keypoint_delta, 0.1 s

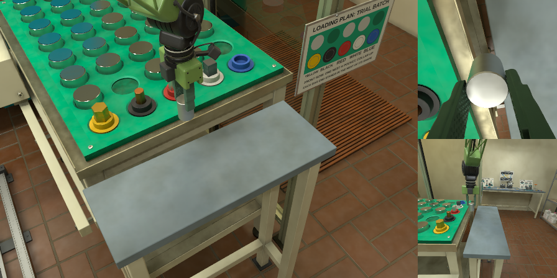R -82 634 728, 0 100 0, 56 0 -83, 39. Base. Camera 755, -3 72 69, 100 4 0

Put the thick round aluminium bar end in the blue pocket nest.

R526500547506500494496501509 B500500500
